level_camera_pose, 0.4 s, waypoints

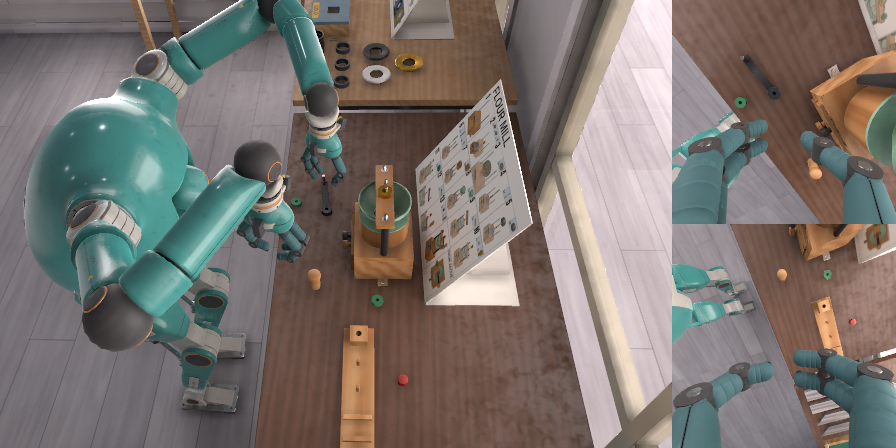R -143 876 627, 0 100 0, 95 0 -33, 19, tips 0 -19 129, 12 17 131, -12 17 130. L -61 1038 965, -1 100 0, 80 1 -60, 36, tips 0 27 145, 12 -26 147, -12 -26 147. Base. Camera 1221, -3 79 62, 100 3 0
R464719407500600500595500467019t500500500i500500500m500500500 L485759491499600500580501440036t500500500i500500500m500500500 B500500500

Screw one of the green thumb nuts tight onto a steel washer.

R464719407500600501595500468019 L477769497499600500600501494036 B501500500
